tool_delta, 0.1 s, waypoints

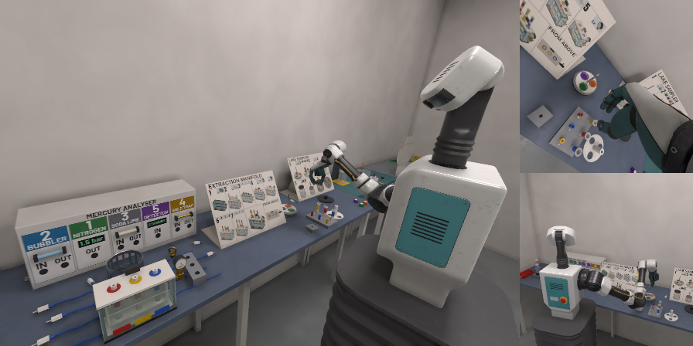R 349 448 1207, 20 98 2, -74 14 66, 22, tips 15 29 124, 23 65 125, 6 66 125, -10 41 66, -21 39 60. Base. Camera 685, 2 33 95, 100 -7 0

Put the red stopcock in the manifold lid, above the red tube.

R497504508497498490501t500500500i500500500m500500500r500500500l500500500 B500500500
